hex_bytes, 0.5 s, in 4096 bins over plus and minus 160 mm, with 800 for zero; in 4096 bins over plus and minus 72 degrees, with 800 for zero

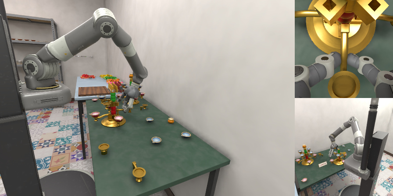R -144 369 954, -36 92 -12, -43 -6 90, 5, tips 0 -15 175, 30 108 170, 0 13 178, -30 94 176. Base. Camera 455, 1 28 96, 100 -5 0

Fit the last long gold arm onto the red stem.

7B27ED8E0800800800FFF800800800800800800800800800800800800800800800
